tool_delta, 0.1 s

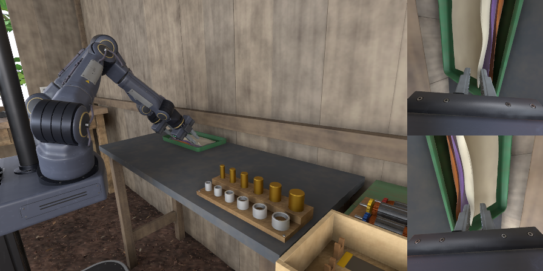R -60 314 1108, 51 74 43, 57 -67 48, 18. L -181 314 1248, 51 74 43, -57 67 -48, 18. Base. Camera 359, -2 26 97, 100 6 0

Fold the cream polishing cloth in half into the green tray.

R500500495 L500500495500500500500 B500500500
